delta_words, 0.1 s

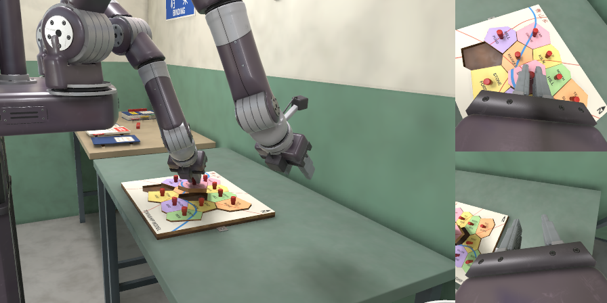R 159 239 799, 47 64 61, 79 0 -61, 42. L -88 353 1068, 13 69 71, 98 0 -18, 13. Base. Camera 431, 1 25 97, 100 -2 0

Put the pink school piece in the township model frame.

R right 0 tipaway 0 L right 2 down 12 near 4 tipaway 1 ccw 2 close 13 B500500500
